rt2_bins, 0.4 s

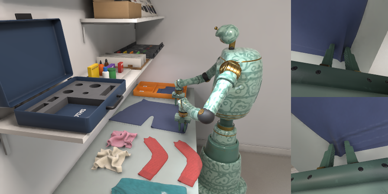R 422 -204 815, 1 1 -100, 100 -1 1, 26. L 309 216 815, -1 0 -100, -100 1 1, 26. Base. Camera 144 1525 1606, 30 -87 -38, -95 -33 0

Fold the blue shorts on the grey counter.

0 128 128 128 127 129 128 228 128 128 128 128 129 128 227 128 128 128
